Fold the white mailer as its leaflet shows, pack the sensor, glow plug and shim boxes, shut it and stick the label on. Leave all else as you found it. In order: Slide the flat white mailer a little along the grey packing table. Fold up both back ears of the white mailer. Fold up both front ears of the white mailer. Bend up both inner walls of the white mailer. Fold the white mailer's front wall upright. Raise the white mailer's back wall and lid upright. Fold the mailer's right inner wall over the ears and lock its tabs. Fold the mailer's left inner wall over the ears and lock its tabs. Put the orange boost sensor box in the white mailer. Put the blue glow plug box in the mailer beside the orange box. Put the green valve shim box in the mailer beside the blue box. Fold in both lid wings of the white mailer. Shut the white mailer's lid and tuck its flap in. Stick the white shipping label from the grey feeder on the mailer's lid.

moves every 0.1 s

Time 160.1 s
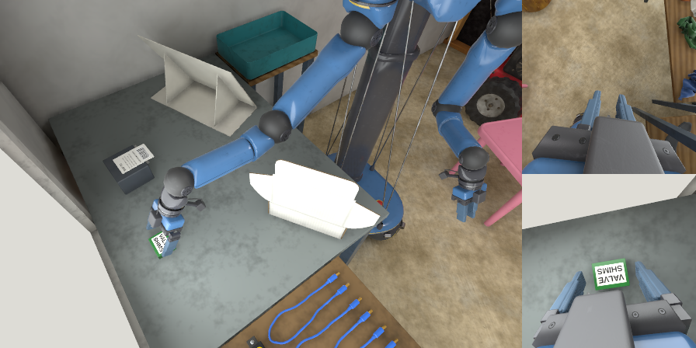C554 R428708346460587470440500580092e513659414 L681737380520588456408501461030e684703482

R500520501
R500513500500500500495
R500507500
R501503500
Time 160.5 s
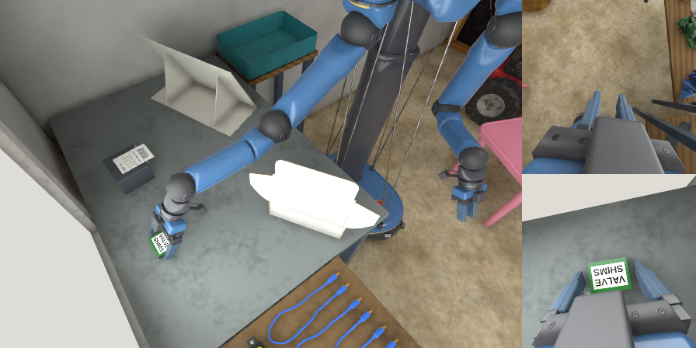C554 R427713346460587470440500580092e513659414 L681737380519588456408501461030e684703482

hold
R500500500
R500500500500500500480
hold
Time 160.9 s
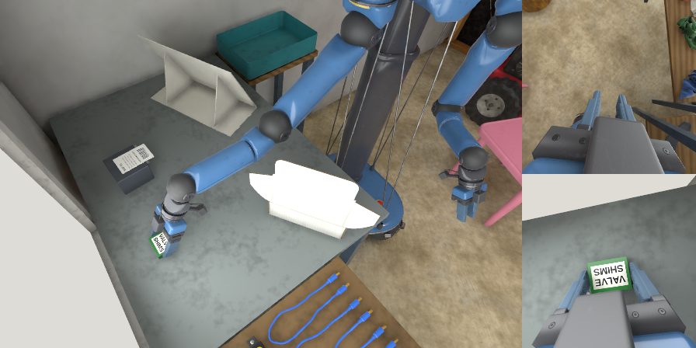C554 R428714346460587470440500580070e513659414 L681737380520588456408501461030e684703482

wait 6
R500499501
hold
hold
hold
R500499500500500500494
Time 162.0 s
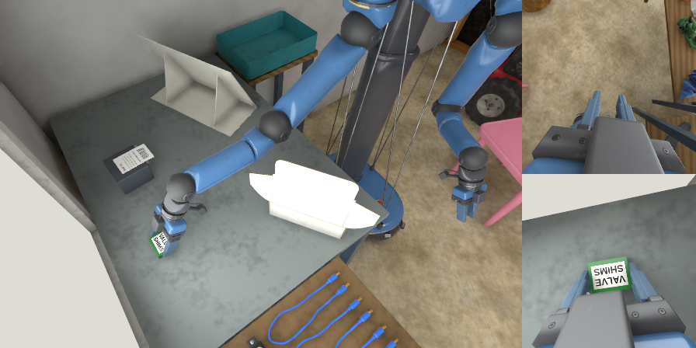C554 R428714346460587470440500580070e513659414 L681737380520588456408501461030e684703482

hold
hold
hold
hold
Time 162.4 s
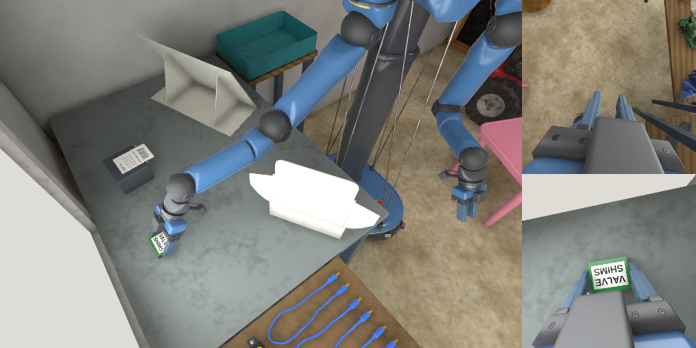C554 R427714346460587470440500580069e513659414 L681737380520588456408501461030e684703482

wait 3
R501498500 L500499501
R501494500e500495500 L500495501e500495500
R500489500e500488500 L500489500e500489500
R500484501e500483500 L500484500e500483500
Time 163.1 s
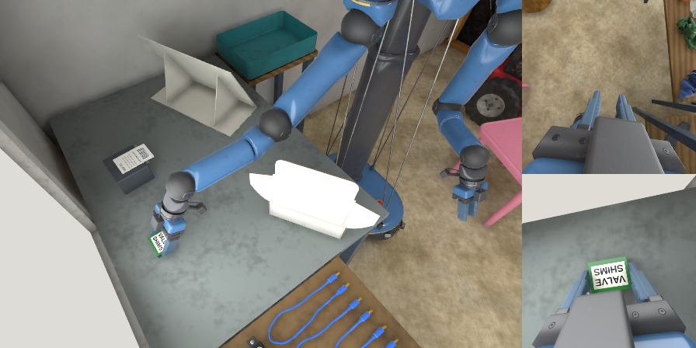C554 R427711346460587470440500580069e513657414 L681735380520588456408501461030e684701482

R500479501e500481500 L500480500e500480500
R500475501e500480500 L500476500e500480499
R501474500e500480500 L501475500e500480499
R501476500e500480500 L501476501e500480500
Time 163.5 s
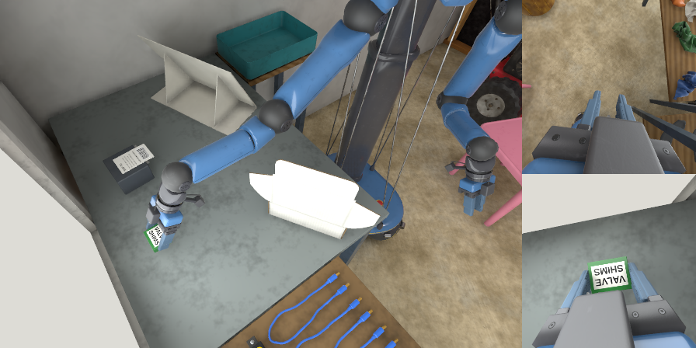C554 R428701346460587470440500580069e513648414 L681724380519588456408501461030e684692482

R500478500e500480500 L500479500e500480500
R500481500e500480500 L500482500e500480500
R500480500e500480500 L500481500e500480500
R500479500e500480500 L500479501e500480500
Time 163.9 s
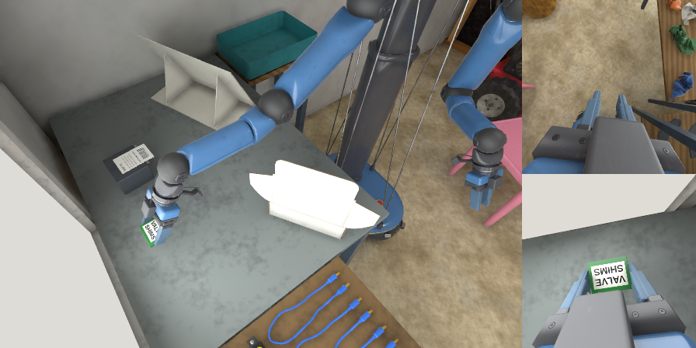C554 R428693346460587470440500580069e513639414 L681716380519588456408501461030e684683482

R500480501e500480500 L500480500e500480500
R500480501e500480500 L500481500e500480500
R501479500e500480500 L500480500e500480500
R501479500e500480500 L500479500e500480500
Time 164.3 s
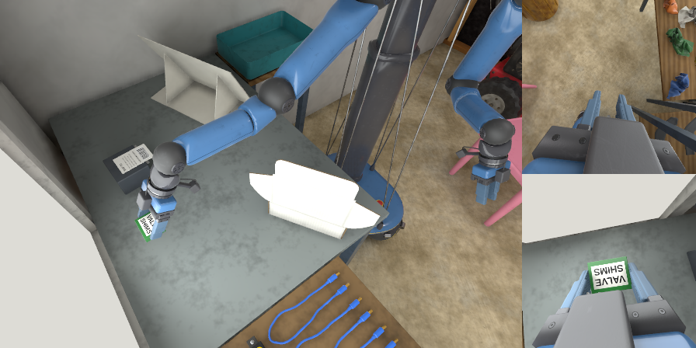C554 R428682346460587470440500580069e513630414 L681706380520588456408501461030e684674482

R500480500e500480500 L501480500e500480500
R500480500e500480500 L501481500e500480500
R500479500e500480500 L500481501e500480501
R500479500e500480500 L500480501e500480500
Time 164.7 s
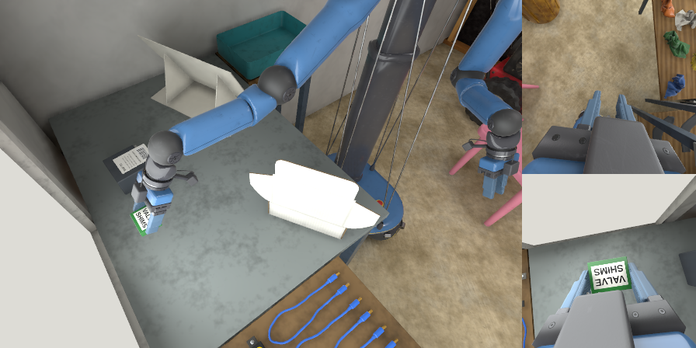C554 R428673346460587470440500580069e513621414 L681697380519588456408501461030e684665482

R500480501e500480500 L500480500e500480500
R500481501e500480500 L500480500e500480500
R501483500e500480500 L500483500e500480501
R501487500e500482500 L500488500e500482502
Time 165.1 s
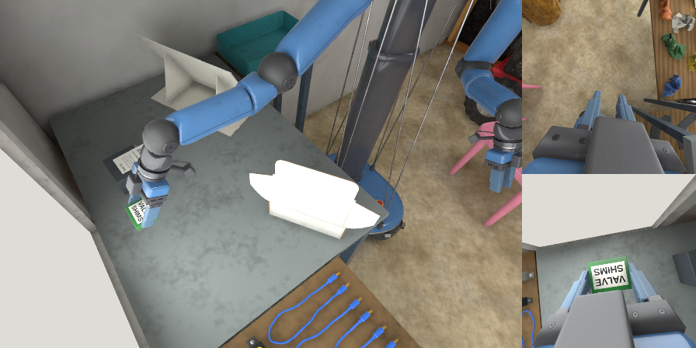C554 R428665346460587470440500580069e513612414 L681689380519588456408501461030e684656482

R500493500e500490500 L500494500e500490501
hold
R500499500
hold
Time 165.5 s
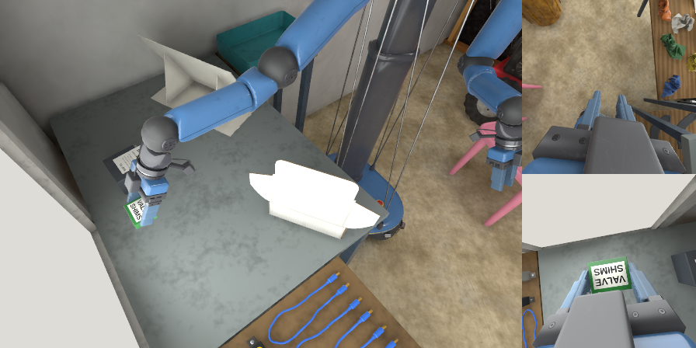C554 R428664346460587470440500580069e513609414 L681688380520588456408501461030e684653483

hold
hold
R507501507499502500500 L501499501
R515503515498505499500
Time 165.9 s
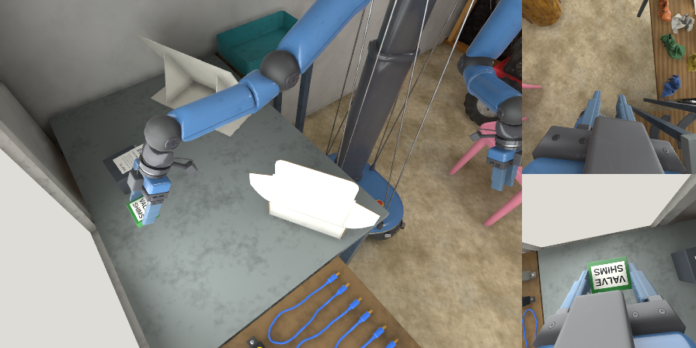C554 R430665348460587470442501582069e514612415 L681688380520588456408501461030e684653483

R524506524498508499500
R531506531498511499500
R537509537498512499500
R542510542498513499500
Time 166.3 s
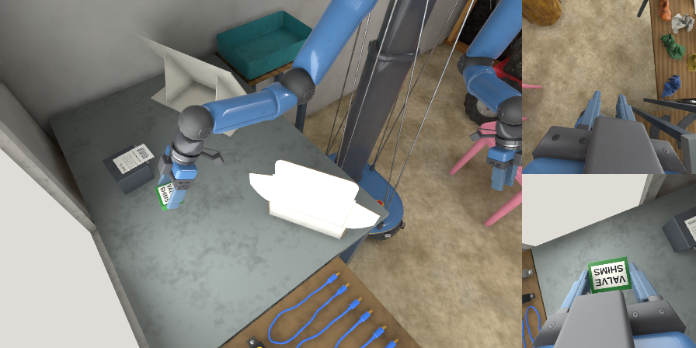C554 R444668362456586474457505590069e527632426 L681688380520588456408501460030e684653483

R544511545499514498500
R545512546500514498500
R546513544501515499500
R548513542501515499500
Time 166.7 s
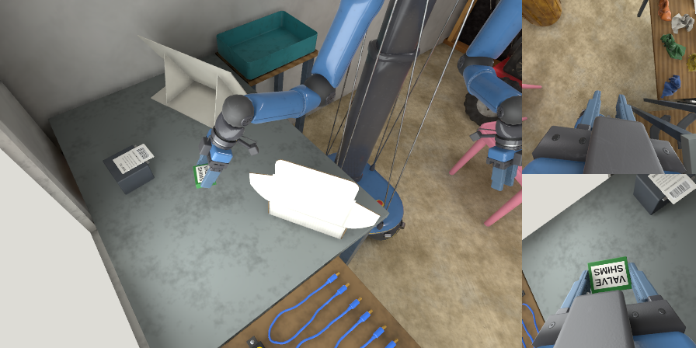C554 R464673382453587484477506597069e546647440 L681687380520588456408501460030e684653483

R550513538501516498500
R553514534501517499500
R556515525502517499500
R558515515502518499500
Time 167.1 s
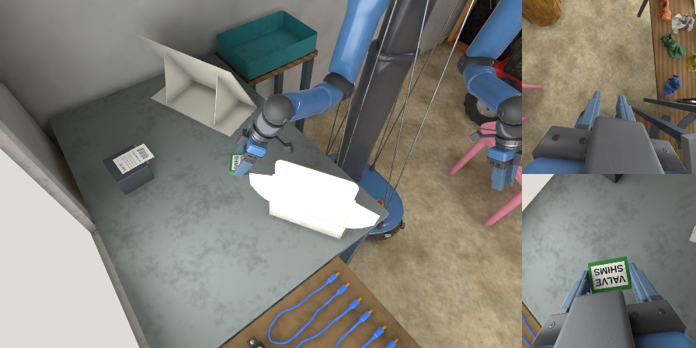C554 R489679395452588497503504600069e564653453 L681687380520588456408501460030e684653483

R559515503502518500500
R560515493502517501500
R558515485503516501500
R554513481503515500500
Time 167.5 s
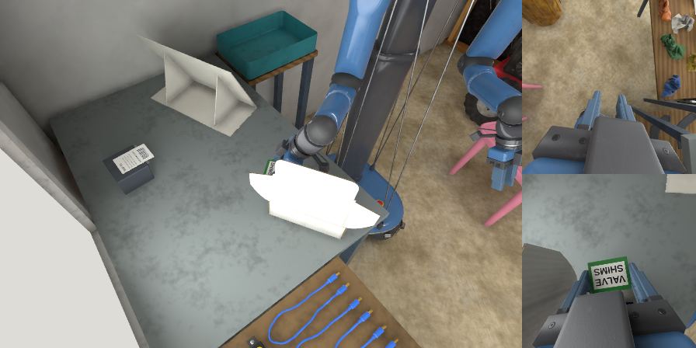C554 R514686392452587513528501596069e570654457 L681687380520588456408501460030e684653483

R542510482502512500500
R529507487501507500500
R516503492500504500500
hold
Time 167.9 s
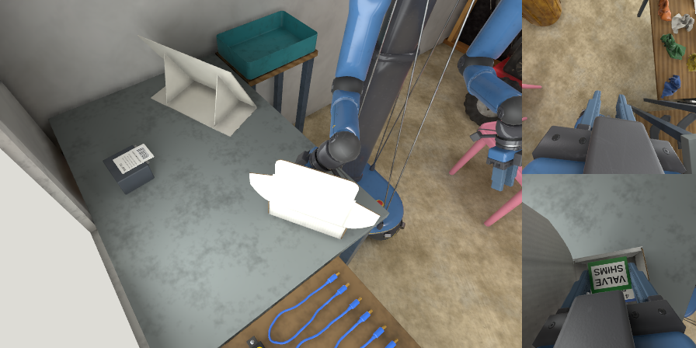C554 R525688387453586519538500593069e571654452 L681688380520588456408501461030e684653483

R501500500
hold
hold
R500509500
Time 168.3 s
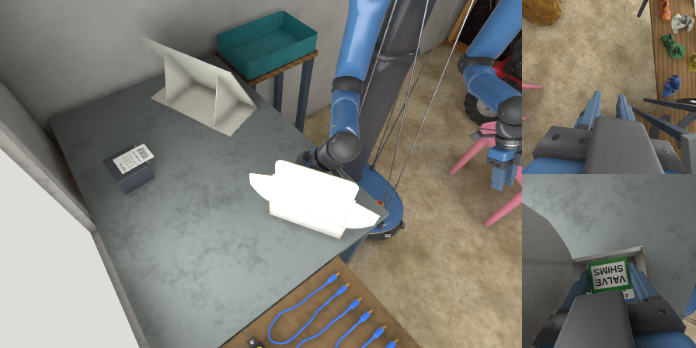C554 R525689387453586519538500593069e571654452 L681687380519588456408501461030e684653483

R500523501
R500533502500499500500
R500537502
R500534501
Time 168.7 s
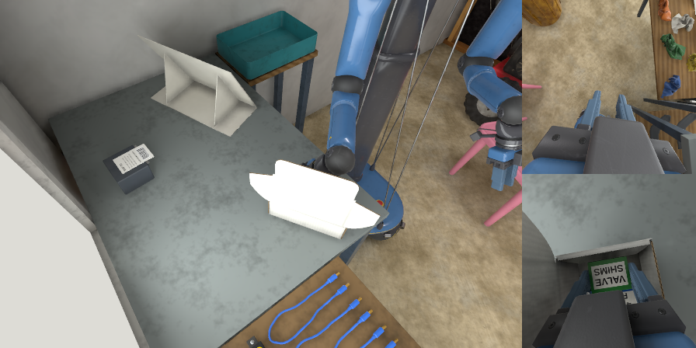C554 R525704388453586519537500593069e571654454 L681687380519588456408501461030e684653483

R501528500
R501520500
R500513499500500499510
R500507500500500499509 L500500500
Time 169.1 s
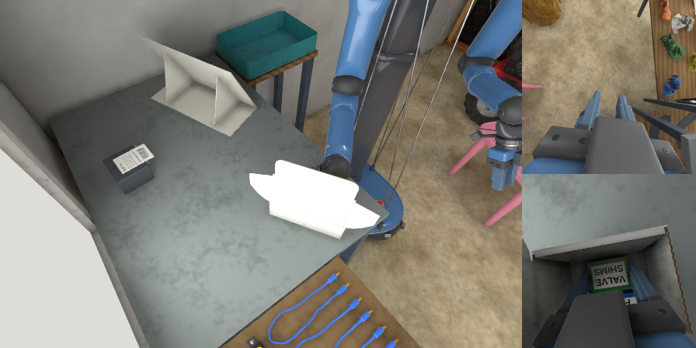C554 R525712388454587519537499593069e571654454 L681687380519588456408501461030e684653483

hold
hold
hold
hold
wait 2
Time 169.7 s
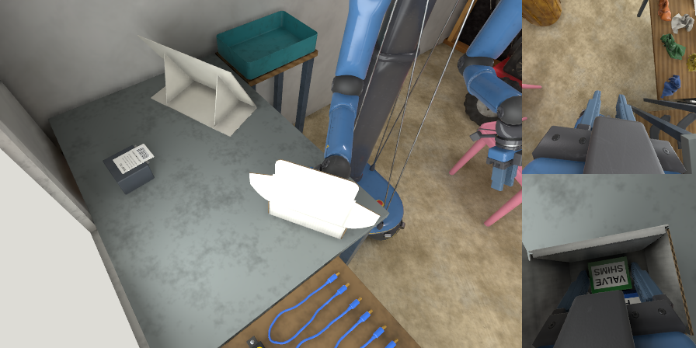C554 R525712388454587519537500593078e571654454 L681688380519588456408501461030e684653483

R500491500 L499498496500503500500
R500480500 L498496491499507501500
R500467500 L497494484498513501500
R501457500500499500497 L495492478498518501500
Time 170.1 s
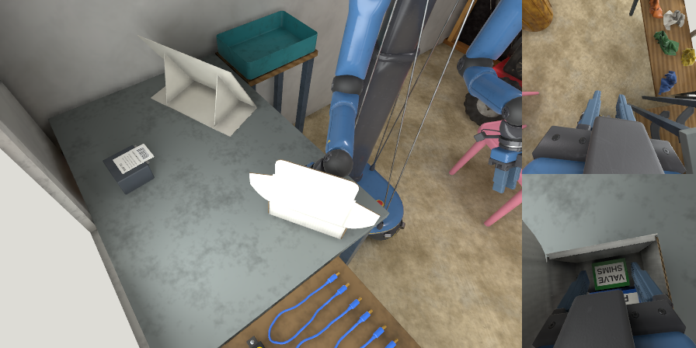C554 R525704388454587518537500593078e571654454 L680686376514587453404499471030e683654480

R505459498501493500500 L493491474498521502500
R509467496502487499500 L492490471498524502500
R514479494503480498497 L493489470498525502500
R519490492503473497492 L493488471498525502500
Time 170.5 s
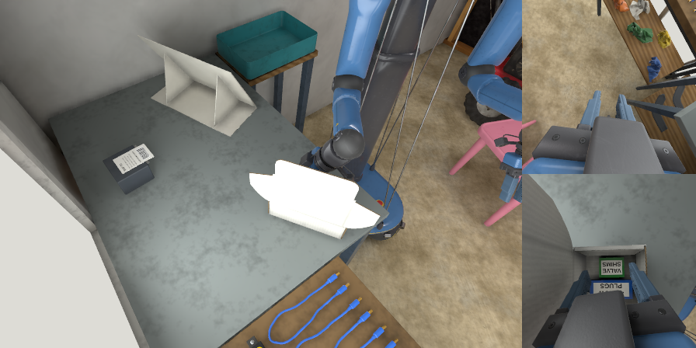C554 R529689386453587511518498598072e572654456 L677682363493586449400496506030e681655470

R522495491503470496500 L492488471497525502500
R522495491503470496496 L492489472497525502500
R522495492503469496500 L492489472497525502500
R522495492503469496495 L492488472498525502500
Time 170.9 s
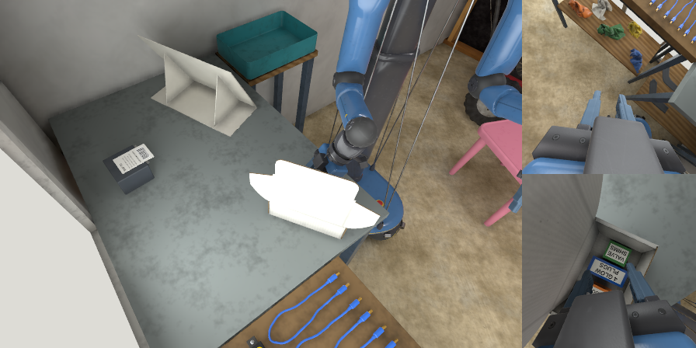C554 R538687382456590496477494597063e573655463 L674677352474584452408494539030e683654454

R522495491503470496500 L493488472498524502500
R523496491503470496496 L493489473497524502500
R524496492503469496500 L493490473497525502500
R524495493502469496496 L494489473498525502500
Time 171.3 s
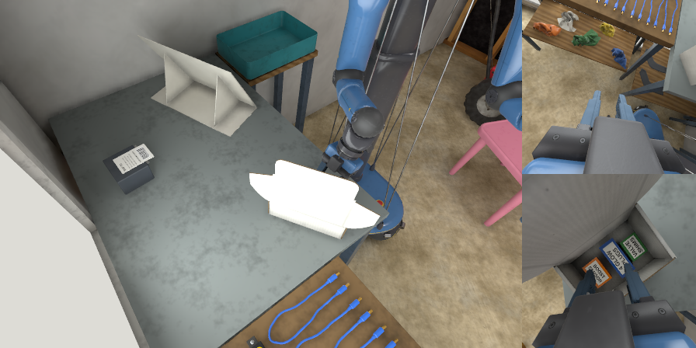C554 R550685378469593480430492571054e574655466 L670672338452580464434494575030e686648435

R524495493502470496500 L494488474498525502500
R523496494503470496496 L494488474497524502500
R524495494503469496500 L494489474497524502500
R524495494503469496496 L494489475498524502500
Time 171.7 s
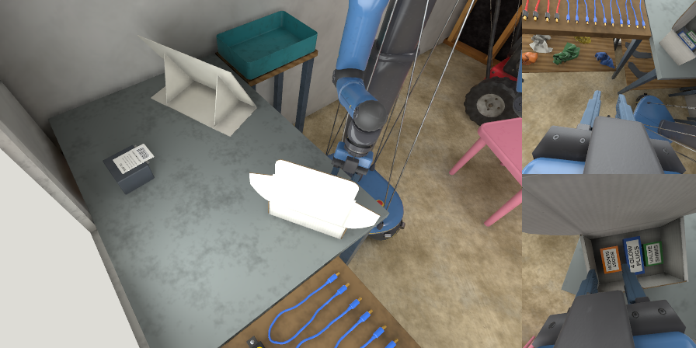C554 R560683375486595473405495531046e574655466 L668667326439577482467495594030e690636414

R523495494503471497500 L495490477498523502500
R521496495503473497500 L496491480498520501500
R516497497502479497500 L498493486498514501500
R510498498501487498500 L499496492499508500500
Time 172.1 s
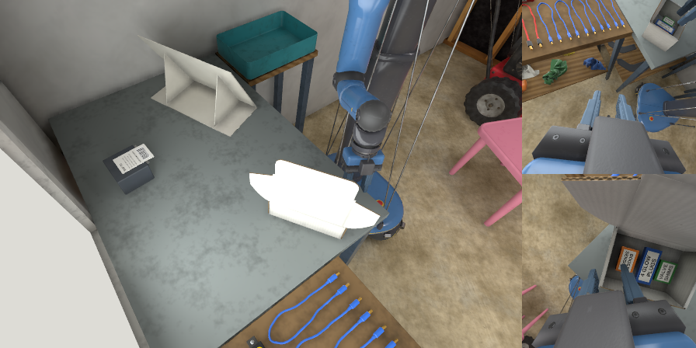C554 R569681373500596474400499494042e573655462 L666663318434576499494497600030e692619397

R505498500500494499500 L500498497500503500500
L500499500500501500500
hold
hold
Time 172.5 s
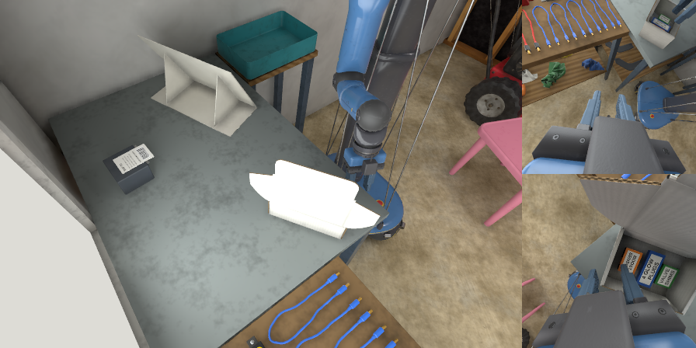C554 R571680373504597474401500486042e573655462 L666662316434575502500498600030e692616394

B500499499
B496496491
B488490476
B479483460
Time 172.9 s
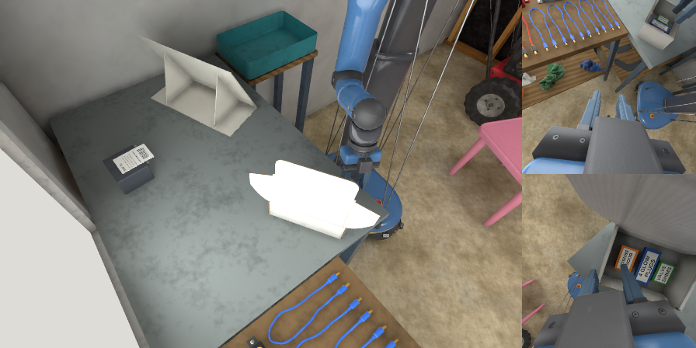C554 R566681376502597474401499489042e571655466 L659663316434575504503497600030e687616394

B472478447
B467475439
B465473435
B466474436
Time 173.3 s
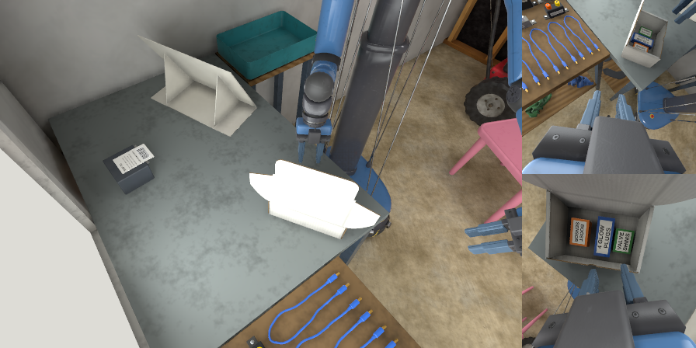C554 R535681404498597474400500507042e557655490 L615662328436575516521497598030e659616399

B470477442
B476481452
B483486465
R502500497 B491493481
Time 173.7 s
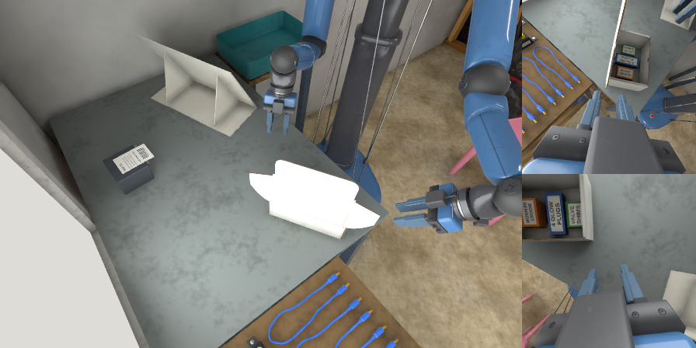C554 R515680431494596474403500522042e549655512 L583662344440576525536498593030e636616406

R501500497501500500500
L502502496
hold
hold
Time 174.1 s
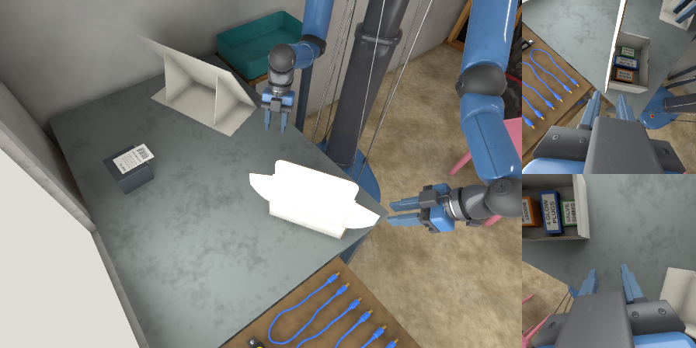C554 R514680432494597475403500523042e549655513 L581663344440575526537497593030e635616407

hold
R499500503
hold
hold
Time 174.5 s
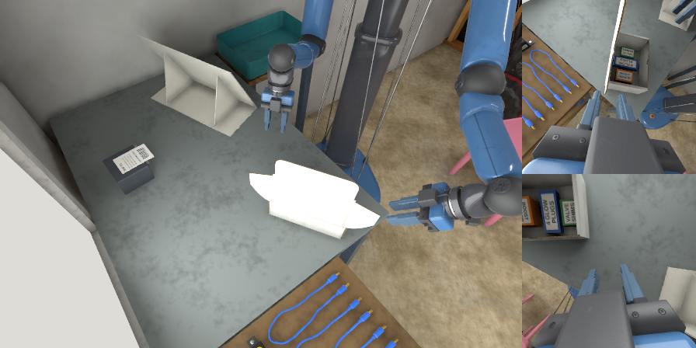C554 R514681432494597475403500523042e549655513 L581662344440575526537498593030e635616407

hold
hold
R498498495499496499497
R494495489497491498496 L499499501
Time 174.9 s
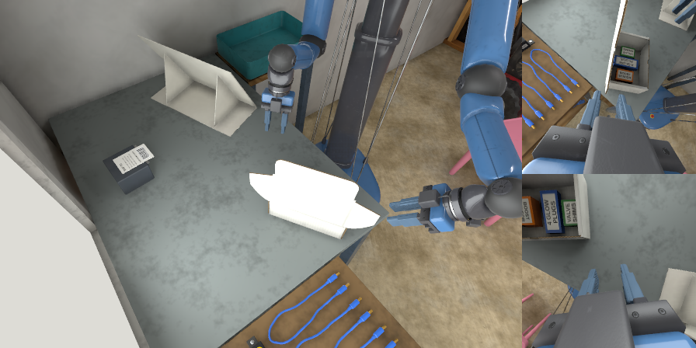C554 R514680431495597474402501521042e549655512 L582663344440575526537497593030e635616407

R489491480495484498500
R485488470493478497500
R482486462492475495495 L499501499
R480484457492473495495
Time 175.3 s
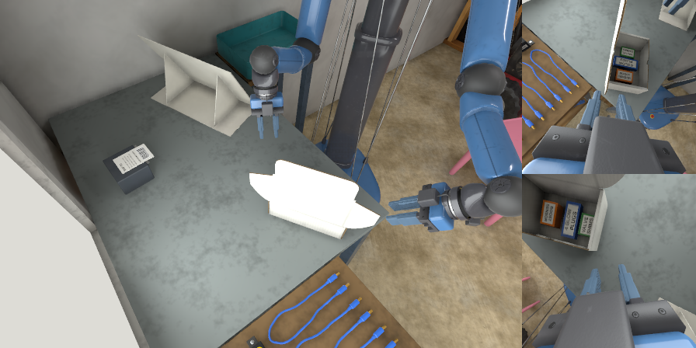C554 R508676418510593466401507489035e541653500 L581663344440575526537498593030e635616407

R478483456492472496500
R478482456491472496500 L499500500
R479482458490472495500
R480484460490472495497
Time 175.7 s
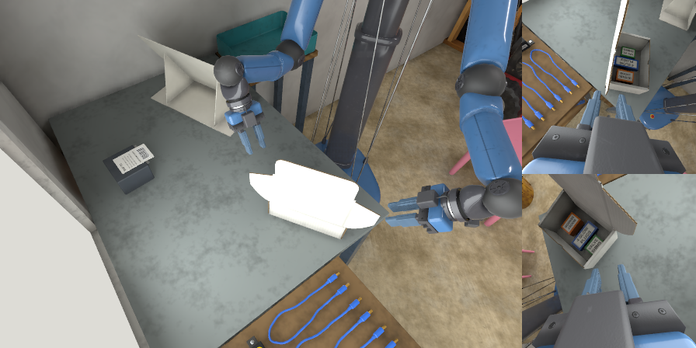C554 R498668398533587463416509447033e524643481 L581663344440575526537497593030e634616406

R483487463491473496500
R486489467491473496500 L499500500
R491493473492474496500
R495496479493477496500 L500499500500501500500
